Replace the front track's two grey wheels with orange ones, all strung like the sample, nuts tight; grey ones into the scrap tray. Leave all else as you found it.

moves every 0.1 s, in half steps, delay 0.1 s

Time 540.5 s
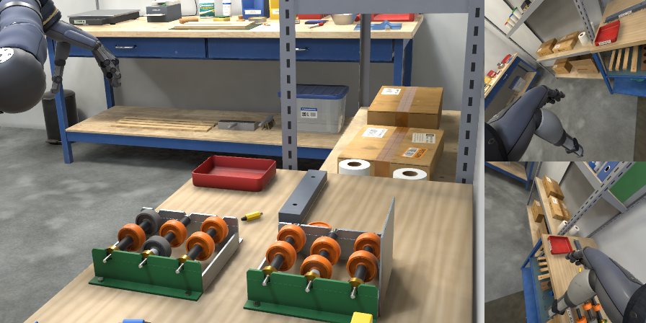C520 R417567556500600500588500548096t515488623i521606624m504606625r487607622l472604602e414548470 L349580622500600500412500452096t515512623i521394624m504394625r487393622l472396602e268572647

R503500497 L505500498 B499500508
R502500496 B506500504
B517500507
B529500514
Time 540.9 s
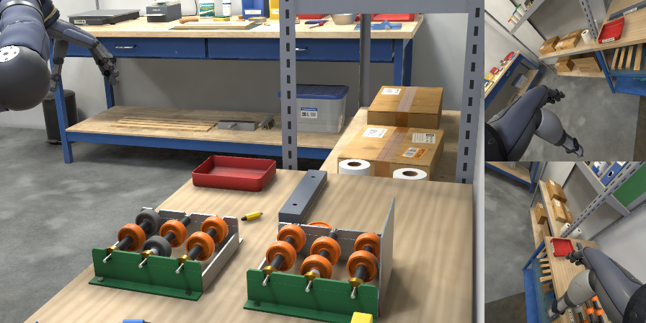C520 R416567559500600500587500550096t515488623i521606624m504606625r487607622l472604602e416548474 L347580623500600500413500450096t515512623i521394624m504394625r487393622l472396602e264572646

B540500521
R506504507 L504504506 B549501526
B556501530
B560502530
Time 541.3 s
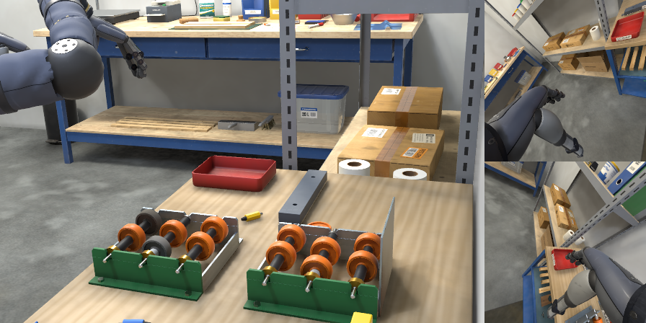C520 R429567578500600500583500555096t515488623i521606624m504606625r487607622l472604602e432548489 L356580637500600500417500445096t515512623i521394624m504394625r487393622l472396602e271572653

B562502530
B561502529
B557501527
B551501524
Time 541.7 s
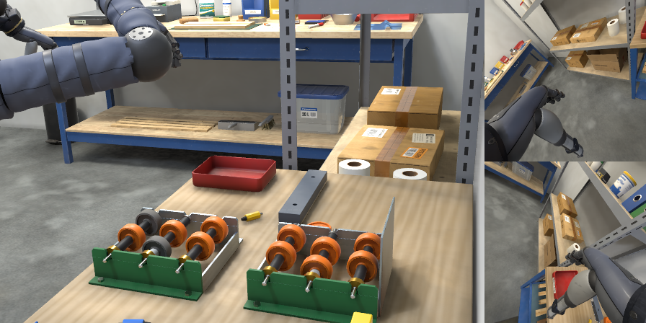C520 R446568605500600500578500563096t515488623i521606624m504606625r487607622l472604602e456548517 L367581658500600500422500437096t515512623i521394624m504394625r487393622l472396602e280572665

B542501521
B532501516
B520500509
B508500502
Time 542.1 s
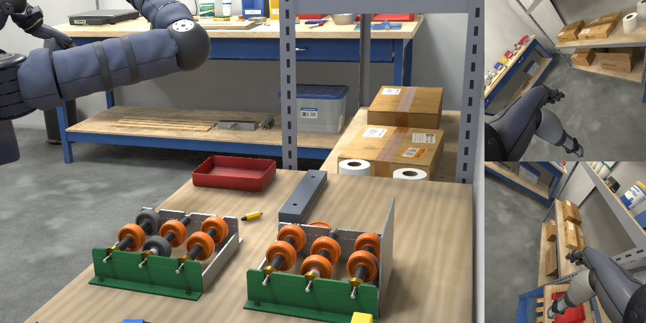C520 R454568623500600500574500567096t515488623i521606624m504606625r487607622l472604602e471548538 L373581671500600500426500433096t515512623i521394624m504394625r487393622l472396602e286572674

L498496495 B501500495
B500500485
B501500474
R504502500 L504502500 B502500464
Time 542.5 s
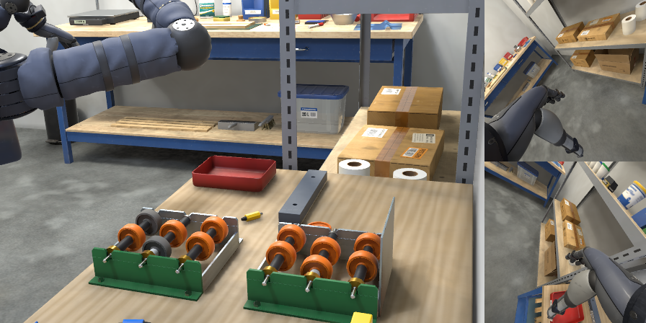C520 R456567621500600500576500565096t515488623i521606624m504606625r487607622l472604602e473548538 L376580670500600500424500435096t515512623i521394624m504394625r487393622l472396602e290572676

R505502498 B503500456
B504500448
L501498498 B504500441
R501500498 B504500435
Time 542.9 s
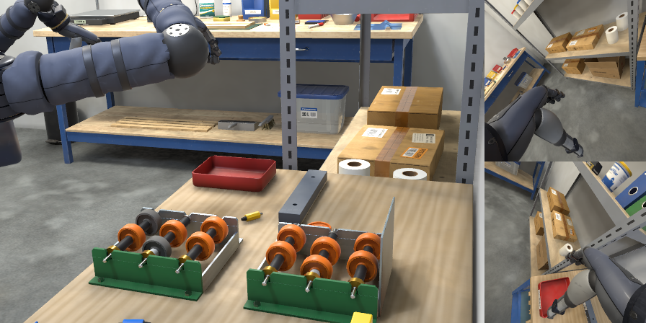C520 R467567604500600500584500554096t515488623i521606624m504606625r487607622l472604602e472548522 L395580665500600500416500446096t515512623i521394624m504394625r487393622l472396602e308572683

L503500499 B505500430
B505500426
R501500498 B505500423
B505500422
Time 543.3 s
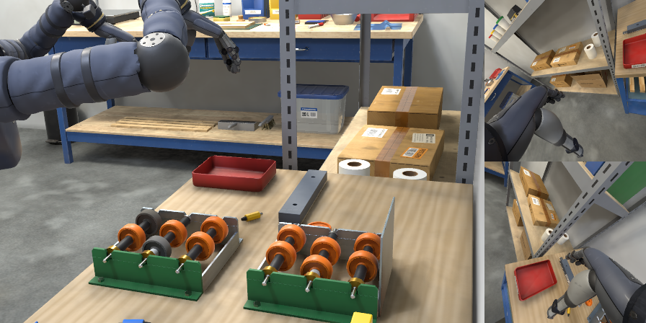C520 R479568577500600500594500534096t515488623i521606624m504606625r487607622l472604602e465548496 L422581652500600500406500466096t515512623i521394624m504394625r487393622l472396602e341572689

B505500422
B505500423
B505500426
B505500430
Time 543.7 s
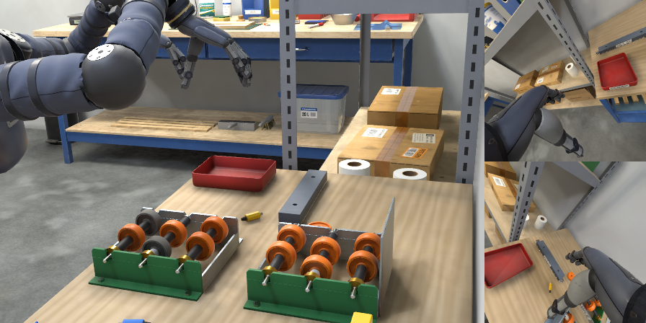C520 R484567545500600500599500511096t515488623i521606624m504606625r487607622l472604602e451548470 L447580631500600500401500489096t515512623i521394624m504394625r487393622l472396602e377572686

B504500435
B504500441
B503500449
B503500458
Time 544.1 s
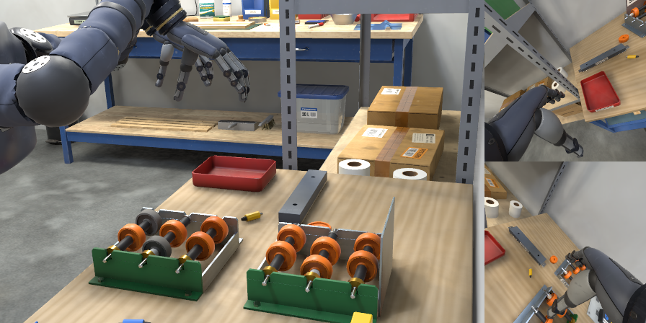C520 R483567518500600500600500491096t515488623i521606624m504606625r487607622l472604602e435548451 L463580611500600500400500509096t515512623i521394624m504394625r487393622l472396602e406572678

L499500502 B502500467
R500500504 L498500504 B502500476
B501500486
L498500504
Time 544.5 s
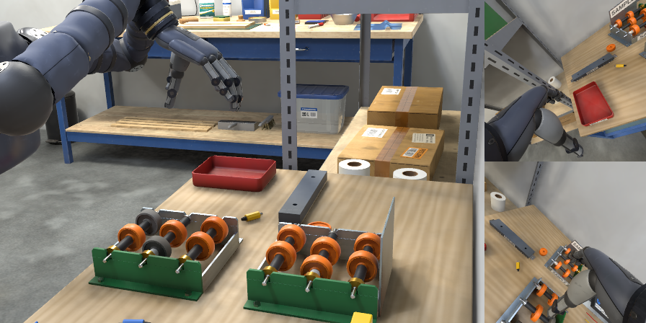C520 R480568506500600500598500482096t515488623i521606624m504606625r487607622l472604602e425548442 L469580600500600500402500518096t515512623i521394624m504394625r487393622l472396602e420572671

hold
R499498502
hold
hold
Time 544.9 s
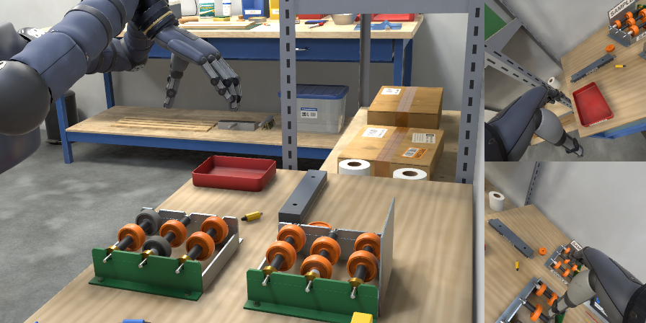C520 R480567506500600500598500482096t515488623i521606624m504606625r487607622l472604602e424548442 L469581600500600500402500519096t515512623i521394624m504394625r487393622l472396602e421572671

hold
hold
R497502503504500502500
R495506507507500503500
R493510510513500506500e496506494
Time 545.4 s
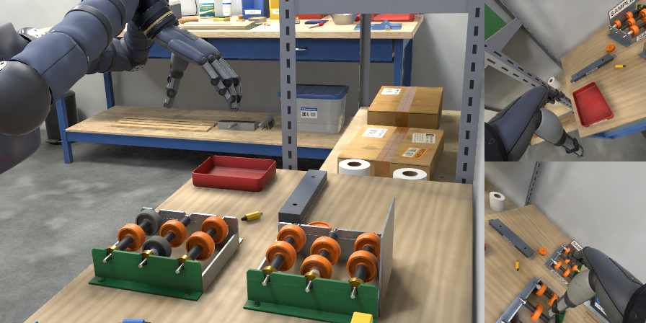C520 R480568507500600501598501482096t515488623i521606624m504606625r487607622l472604602e424548442 L469581600500600500402500518096t515512623i521394624m504394625r487393622l472396602e421572671

R490512513518500508500e493506490
R486512518524502510500e492510488
R482512521527504512500e492514488
R478514525532504516500e489514484
